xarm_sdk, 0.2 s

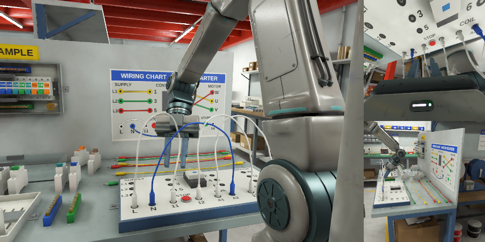R 352 69 113, -47 29 -83, -53 -85 0, 28. Base. Camera -118 289 292, 88 -45 -14, -45 -89 2
arm.set_servo_cartesian([352.2, 68.9, 113.4, 180.0, 33.4, -32.2])
arm.set_gripper_position(218)
base.move(0.0, 0.0, 0.0)

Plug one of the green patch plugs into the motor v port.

arm.set_servo_cartesian([373.5, 50.1, 131.7, 179.8, 30.4, -34.1])
